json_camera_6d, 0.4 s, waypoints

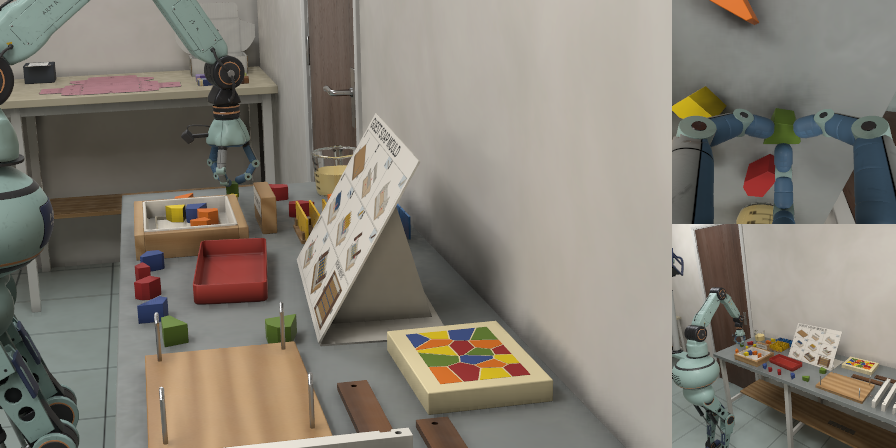R -235 -89 2467, 3 96 27, 23 -27 94, 21, tips 0 -19 133, 16 9 133, -16 9 133. Base. Camera 586, -3 -96 -26
{"arm": {"position": [-0.235, -0.089, 2.467], "rotation": [-0.973, -0.032, 0.228, 0.228, -0.266, 0.937], "gripper": 0.021, "thumb": [0.000, -0.019, 0.133], "index": [0.016, 0.009, 0.133], "middle": [-0.016, 0.009, 0.133]}, "base": [0.000, 0.000, 0.000]}

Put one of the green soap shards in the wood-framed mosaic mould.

{"arm": {"position": [-0.237, -0.143, 2.444], "rotation": [-0.943, -0.061, 0.328, 0.332, -0.260, 0.907], "gripper": 0.006, "thumb": [0.000, -0.016, 0.131], "index": [0.011, 0.007, 0.130], "middle": [-0.011, 0.006, 0.130]}, "base": [0.000, 0.000, 0.000]}
